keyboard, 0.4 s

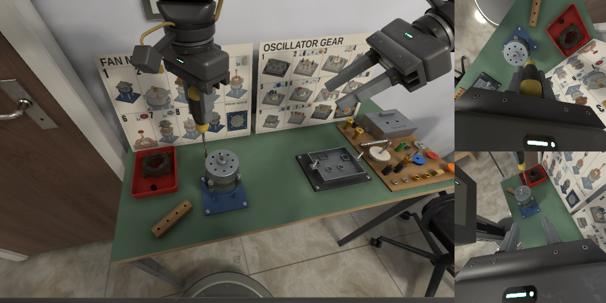R 199 194 300, -70 71 0, 0 0 100, 46. L -52 235 297, 0 100 0, -71 0 70, 29. Base. Head 0 50. Camera 510, 0 77 64, 100 0 0

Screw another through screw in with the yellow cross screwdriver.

L> a1 f2 e38 x29
